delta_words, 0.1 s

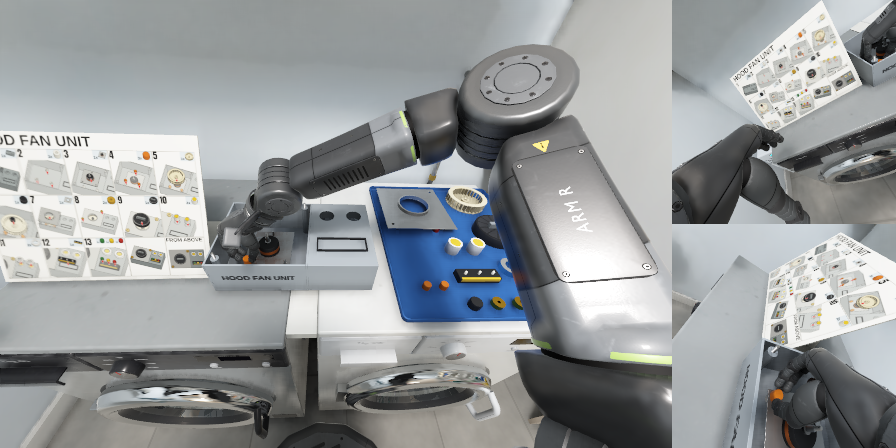R -182 395 322, 0 100 0, -94 0 34, 14, tips 15 32 124, 24 61 126, 6 62 125, -10 40 63, -21 39 58. L -487 241 25, 0 100 0, 25 0 -97, 96, tips 15 12 123, 21 -106 124, 4 -106 125, -13 -107 122, -28 -104 102. Base. Head -20 35. Camera 445, 3 67 74, 100 -5 0

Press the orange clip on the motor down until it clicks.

R left 1 up 6 away 1 tipaway 0 close 9t499504500i500494500m500495500r500499503l500500501 L right 0 B500500500
